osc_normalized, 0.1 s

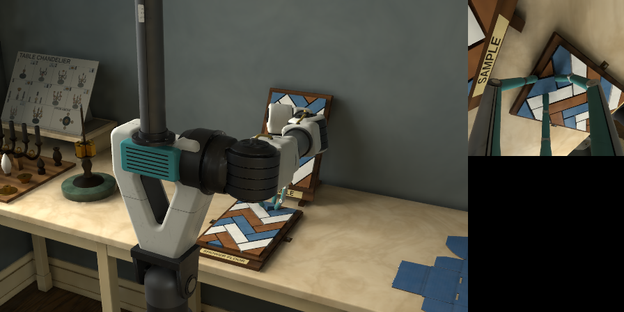R 637 15 34, -21 -3 -98, -98 -5 22, 41, tips 0 -27 198, 25 13 199, -22 12 199. Base. Camera -945 -665 916, 82 42 -38, 46 -89 0

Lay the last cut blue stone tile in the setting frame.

[-0.003, 0.004, 0.002, 0.000, 0.000, 0.000, 0.50, 0.000, -0.013, 0.000, 0.010, 0.002, 0.001, 0.000, 0.000, 0.000, 0.000, 0.000, 0.000]
